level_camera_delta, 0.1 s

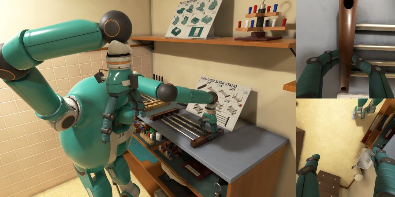R -71 233 437, 0 100 0, 49 0 87, 126, tips 0 -75 146, 12 74 147, -12 74 147. L 329 609 952, 0 100 -1, -52 1 85, 26, tips 0 21 145, 12 -21 146, -12 -21 146. Base. Camera 1485, -1 36 93, 100 4 0

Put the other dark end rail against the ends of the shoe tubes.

R500500500 L496500507500500500485t500472487i500525490m500525490 B500500500
